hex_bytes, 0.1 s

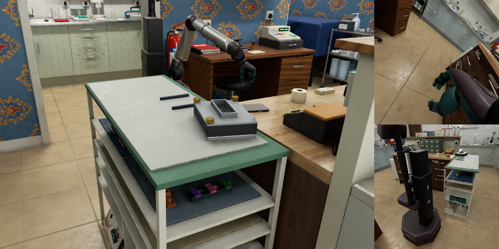R 375 523 1899, 0 100 0, 94 0 34, 36, tips 16 21 124, 24 72 126, 7 72 125, -10 40 66, -22 39 60. Base. Camera 1294, 1 40 92, 100 -2 0

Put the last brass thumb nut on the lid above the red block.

7F48048758008008009FD800800800800800800800800800800800800800800800800800800
